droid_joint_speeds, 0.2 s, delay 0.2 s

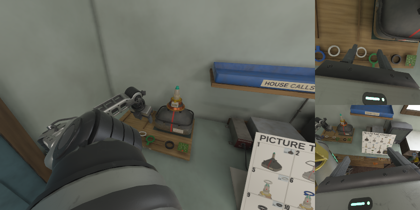R joints 39 113 36 123 -28 73 -7, 211 -179 590, 57 61 -55, 81 -52 26, 110. L joints -49 45 61 112 -124 80 20, 234 606 126, 31 25 -92, 63 -78 0, 58. Torso joints 430. Base. Head 66 31. Camera 77 82 547, 35 78 -51, 91 -41 0

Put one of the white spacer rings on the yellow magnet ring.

[0.00, 0.00, 0.00, 0.00, 0.00, 0.00, 0.00, 0.00, 0.03, -0.06, -0.12, -0.10, -0.07, -0.07, 0.09, 0.47, 0.000, 0.000, 0.000, 0.00, 0.00, 0.00]
